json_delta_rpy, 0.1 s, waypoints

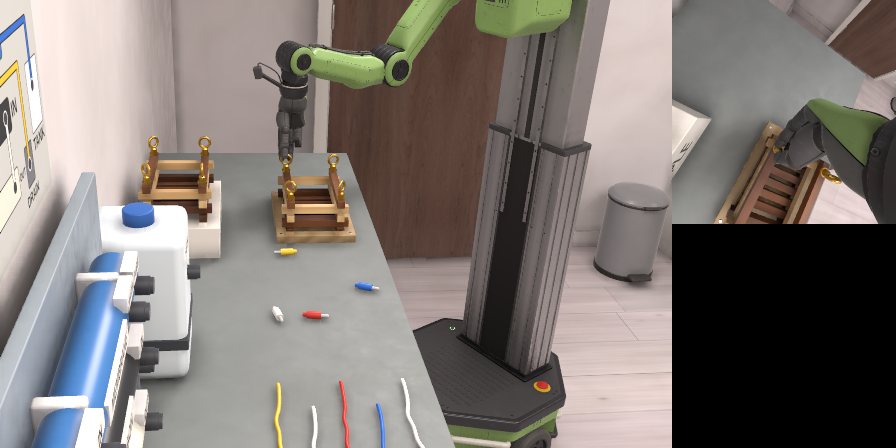R 600 -165 125, 35 48 -81, -46 -66 -59, 5, tips 16 35 125, 22 55 126, 4 54 125, -10 40 66. Base. Camera 1579 1264 784, -56 -70 -43, -79 61 5

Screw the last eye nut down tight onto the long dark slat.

{"arm": {"position": {"x": -0.6, "y": 4.0, "z": -0.3}, "rotation": {"roll": 1.9, "pitch": 0.7, "yaw": -40.0}, "grip": 0.00, "thumb": {"thumb_x": -1.7, "thumb_y": 21.2, "thumb_z": -7.9}, "index": {"index_x": -1.3, "index_y": -10.2, "index_z": -3.7}, "middle": {"middle_x": 0.4, "middle_y": -7.0, "middle_z": -3.1}, "ring": {"ring_x": 0.0, "ring_y": 0.3, "ring_z": -0.8}}}
